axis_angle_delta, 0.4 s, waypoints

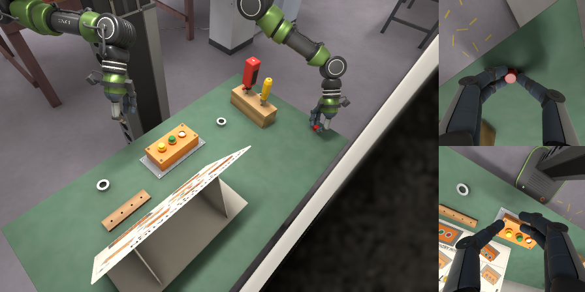R 223 -237 1031, 0 0 -100, -57 82 0, 24, tips 0 -21 145, 12 20 147, -12 20 147. L 635 317 872, 0 0 -100, 79 -62 0, 14, tips 0 16 145, 12 -15 146, -12 -15 146. Base. Camera 777 -469 1604, -38 48 -79, 73 68 6

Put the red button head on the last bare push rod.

right position: 0.0 0.0 0.0; rotation: 0.06 -1.00 -0.04 0.1; gripper: 2.4; thumb: 0.0 0.0 0.0; index: 0.0 0.0 0.0; middle: 0.0 0.1 0.0
left position: 0.0 0.1 0.3; gripper: 0.0; thumb: 0.0 -0.4 -0.1; index: 0.0 0.3 -0.1; middle: 0.0 0.3 -0.1
base: 0.0 0.0 0.0
